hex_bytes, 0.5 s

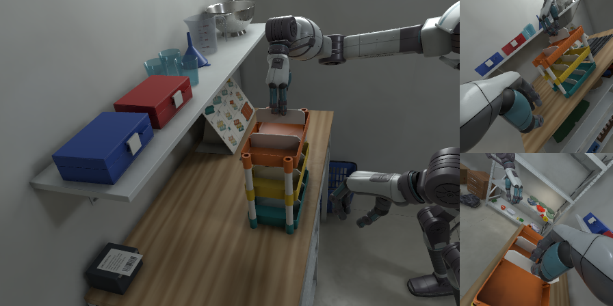R 103 531 1024, -4 100 -5, -33 -6 -94, 0, tips 21 48 153, 34 66 154, 9 67 154. L 222 611 601, -23 97 11, 76 25 -61, 20, tips 22 -38 153, 34 -78 154, 9 -78 154. Base. Camera 883, -6 55 83, 99 12 0

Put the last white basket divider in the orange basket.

8047FB88B80980B800FFF800800800800800800800800800800800800800800800D3A800800800800800800800800800800800800
